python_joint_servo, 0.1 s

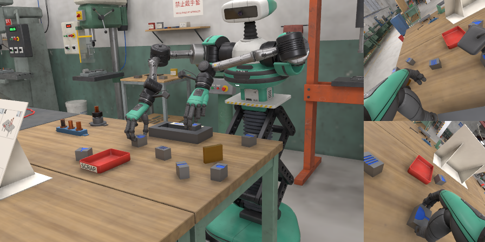R joints 103 36 -115 82 62 -49 66, 645 -173 38, 1 -1 -100, 100 -6 1, 43, tips 15 18 124, 23 76 126, 6 76 125, -10 43 56, -22 41 51. L joints 108 27 -108 102 60 -75 105, 544 33 101, 3 -11 -99, -94 -35 1, 79, tips 15 0 124, 24 -94 125, 6 -94 126, -10 -41 63, -22 -40 56. Torso joints 256. Base. Camera 1547 879 444, -72 -65 -25, -66 75 -5
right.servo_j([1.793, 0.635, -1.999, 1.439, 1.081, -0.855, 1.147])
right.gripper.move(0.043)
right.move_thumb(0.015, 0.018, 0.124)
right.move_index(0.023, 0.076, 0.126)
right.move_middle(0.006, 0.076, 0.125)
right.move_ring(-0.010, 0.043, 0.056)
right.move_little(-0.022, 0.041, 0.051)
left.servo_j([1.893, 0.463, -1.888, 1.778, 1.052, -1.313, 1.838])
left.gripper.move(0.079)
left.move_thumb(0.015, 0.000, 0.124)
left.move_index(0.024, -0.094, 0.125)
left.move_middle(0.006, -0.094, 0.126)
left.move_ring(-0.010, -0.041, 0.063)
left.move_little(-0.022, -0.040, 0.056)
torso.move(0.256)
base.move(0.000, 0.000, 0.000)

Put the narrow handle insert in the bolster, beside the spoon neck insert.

right.servo_j([1.829, 0.664, -1.984, 1.501, 1.100, -0.895, 1.141])
right.gripper.move(0.028)
right.move_thumb(0.020, 0.062, 0.107)
right.move_index(0.022, 0.051, 0.119)
right.move_middle(0.005, 0.052, 0.117)
right.move_ring(-0.010, 0.042, 0.057)
right.move_little(-0.021, 0.041, 0.051)
left.servo_j([1.858, 0.497, -1.884, 1.629, 1.025, -1.263, 1.862])
left.move_thumb(0.016, 0.001, 0.124)
left.move_index(0.023, -0.093, 0.125)
left.move_middle(0.006, -0.094, 0.125)
left.move_ring(-0.010, -0.041, 0.065)
left.move_little(-0.022, -0.040, 0.057)
